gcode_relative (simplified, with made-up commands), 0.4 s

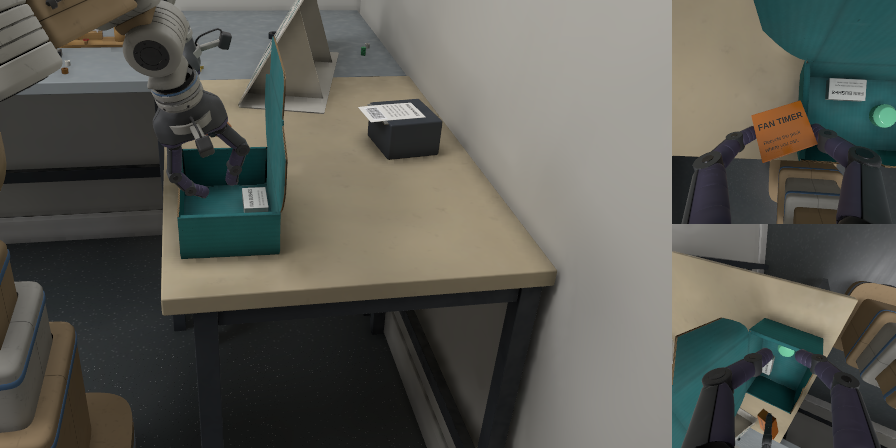R 453 -156 151, 26 24 -93, -94 -17 -30, 26, tips 0 -21 146, 0 21 147. L 446 140 117, 30 4 -95, 9 -100 -2, 57, tips 0 37 146, 0 -37 147. Base. Camera 446 -1065 636, 16 84 -52, 99 -16 5

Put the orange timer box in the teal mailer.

T2 G91 G1 X4.5 Y-81.0 Z-2.0 A0.0 B-7.3 C-11.0 S42.5
